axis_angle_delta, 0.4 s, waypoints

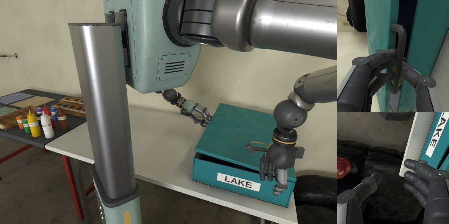R 286 -325 188, 0 -1 -100, 64 77 -1, 40, tips 0 -29 145, 23 28 147, 0 28 147, -23 28 146. L 428 149 169, 51 -72 -48, -27 39 -88, 7, tips 0 12 147, 23 -1 144, 0 -12 148, -23 -1 144. Base. Camera -236 -579 648, 47 79 -41, 86 -51 -1

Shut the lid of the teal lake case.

right position: 0.0 -0.1 0.0; rotation: 1.00 0.03 -0.03 0.1; gripper: 4.0; thumb: 0.0 0.1 0.0; index: 0.0 0.0 0.0; middle: 0.0 -0.1 0.0; ring: 0.0 -0.1 0.0
left position: -0.2 0.1 -1.0; rotation: 0.78 0.63 0.00 2.5; gripper: 0.0; thumb: 0.0 -1.8 -0.9; index: 0.0 0.0 0.0; middle: 0.0 1.5 -0.5; ring: 0.0 0.0 0.0
base: 0.1 0.0 0.0
